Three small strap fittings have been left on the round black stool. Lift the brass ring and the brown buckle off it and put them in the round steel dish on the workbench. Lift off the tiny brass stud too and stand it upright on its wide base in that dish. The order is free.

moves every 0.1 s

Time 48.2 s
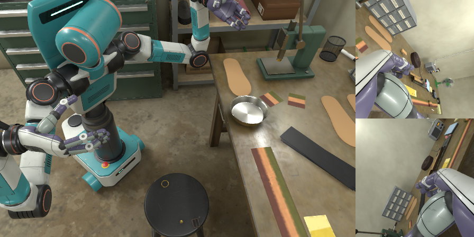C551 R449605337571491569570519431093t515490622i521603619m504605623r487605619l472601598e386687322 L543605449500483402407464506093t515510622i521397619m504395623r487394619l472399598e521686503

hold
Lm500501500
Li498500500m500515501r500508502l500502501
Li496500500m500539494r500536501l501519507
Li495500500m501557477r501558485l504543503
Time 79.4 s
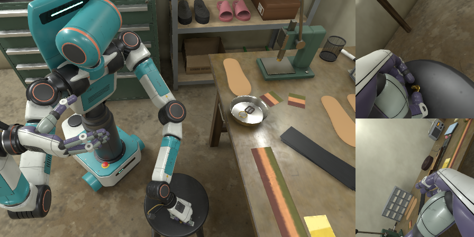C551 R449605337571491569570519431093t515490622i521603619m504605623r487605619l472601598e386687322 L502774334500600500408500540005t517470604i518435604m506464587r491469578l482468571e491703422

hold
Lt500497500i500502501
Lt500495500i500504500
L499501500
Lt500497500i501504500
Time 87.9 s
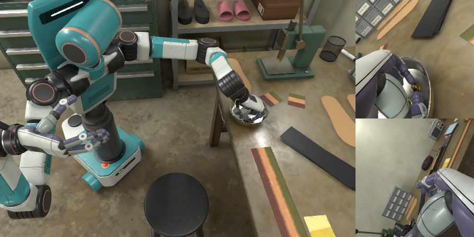C551 R449605337571491569570519431093t515490622i521603619m504605623r487605619l472601598e386687322 L569693406500600500400500490003t517470604i518438604m507467576r492471569l482469561e530666483

Lt501503500r499501506l500500505
L500498500t501500500m500499506r500500505l500500506
L500492501t500498500m500499506r500499503l500500505
L498484500t500497500m500499506r500499502
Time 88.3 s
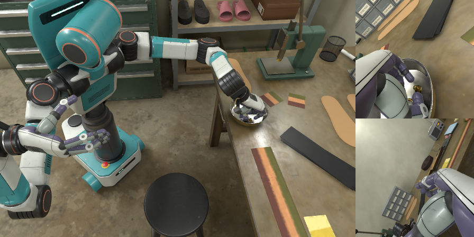C551 R449605337571491569570519431093t515490622i521603619m504605623r487605619l472601598e386687322 L569691406500600500400500490006t518470604i518433605m507466583r492471575l482469568e530666482

L496478500i500502500m500499503r500499501l500499502e501488498
L492475499i501503500m500499503r500499501l500499502
L486474499i501503499m500499502r500499501
L486480499i500502499m500499502r499499501l500499502e501487498
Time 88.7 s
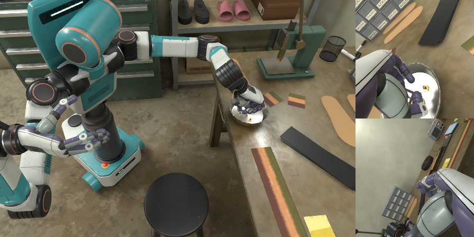C551 R449605337571491569570519431093t515490622i521603619m504605623r487605619l472601598e386687322 L565681405500600500400500490003t518468604i518435605m507465586r492469577l482468570e530661481

L492490499
hold
L500500500
hold
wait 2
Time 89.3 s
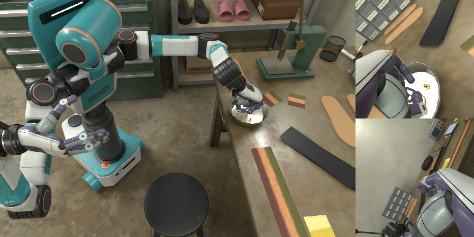C551 R449605337571491569570519431093t515490622i521603619m504605623r487605619l472601598e386687322 L564679405500600500400500490003t518468604i518436605m507464587r491469578l481468570e531658481

L501500500
hold
hold
hold
L491488506t500504500i500496501e500487507
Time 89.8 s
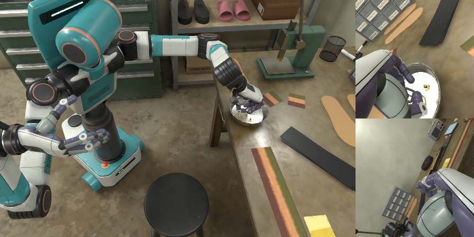C551 R449605337571491569570519431093t515490622i521603619m504605623r487605619l472601598e386687322 L564680405500600500400500490003t518468604i518436605m507464587r491469578l481468570e530658481

L482476511t499508500i499493500e499475512
L477469513t499510502i499490500e498471514
L477470513t499510502i499489500e497472512
L480473512t498511504i498489504e496474512
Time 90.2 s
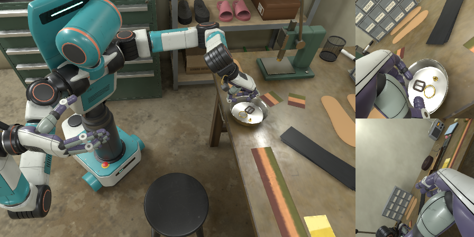C551 R449605337571491569570519431093t515490622i521603619m504605623r487605619l472601598e386687322 L556670409500600500400500490016t517477605i517427605m507464587r491469578l481468570e530647486

L483477510t498512507i498489509e496478509
L490487506t499512512i499490513
Lt501509512i500495512
Lt500505507i500499507
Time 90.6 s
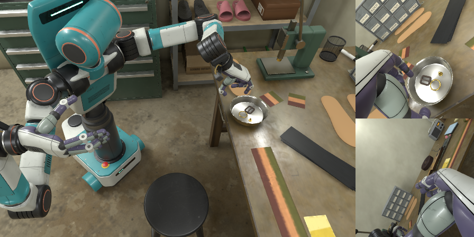C551 R449605337571491569570519431093t515490622i521603619m504605623r487605619l472601598e386687322 L551662413500600500400500490040t516493618i515412619m507464587r491469578l481468570e529641489

Li500498503
Lt499501501
hold
hold
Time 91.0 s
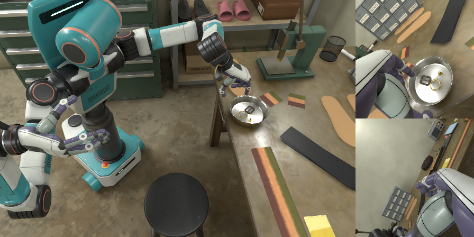C551 R449605337571491569570519431093t515490622i521603619m504605623r487605619l472601598e386687322 L551662413500600500400500490042t515495621i515411622m507464587r491469578l481468570e529641488

hold
hold
hold
hold
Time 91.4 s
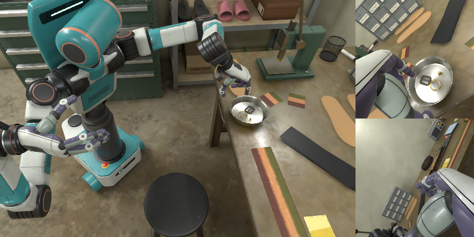C551 R449605337571491569570519431093t515490622i521603619m504605623r487605619l472601598e386687322 L551662413500600500400500490043t515495621i515410622m507464587r491469578l481468570e529641488

hold
hold
hold
hold
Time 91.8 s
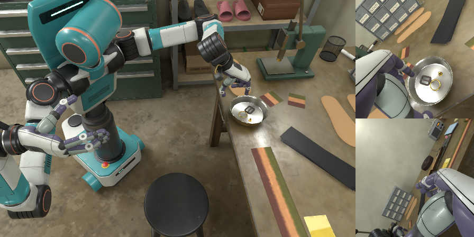C551 R449605337571491569570519431093t515490622i521603619m504605623r487605619l472601598e386687322 L551662413500600500400500490043t515495621i515410622m507464587r491469578l481468570e529641488

done
